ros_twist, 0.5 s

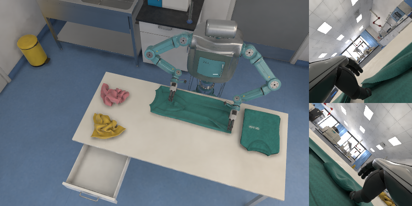R 376 -245 874, 66 -1 -75, 75 0 66, 51, tips 15 14 124, 21 80 125, 4 80 125. L 495 246 864, 60 0 -80, -80 0 -60, 51, tips 15 -14 125, 21 -80 125, 4 -80 125. Base. Camera 1487 5 2678, -49 -18 -85, -29 96 -3

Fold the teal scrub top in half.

right_twist: {linear: {x: -0.032, y: -0.001, z: 0.020}, angular: {x: 0.00, y: 0.30, z: 0.00}}
right_gripper: {position: 0.050}
right_thumb: {thumb_x: 0.000, thumb_y: 0.000, thumb_z: 0.000}
right_index: {index_x: 0.000, index_y: 0.000, index_z: 0.000}
right_middle: {middle_x: 0.000, middle_y: 0.000, middle_z: 0.000}
left_twist: {linear: {x: -0.020, y: 0.002, z: 0.018}, angular: {x: 0.02, y: 0.38, z: 0.00}}
left_gripper: {position: 0.051}
left_thumb: {thumb_x: 0.000, thumb_y: 0.000, thumb_z: 0.000}
left_index: {index_x: 0.000, index_y: 0.000, index_z: 0.000}
left_middle: {middle_x: 0.000, middle_y: 0.000, middle_z: 0.000}
cmd_vel: {linear: {x: 0.000, y: 0.000}, angular: {z: 0.000}}
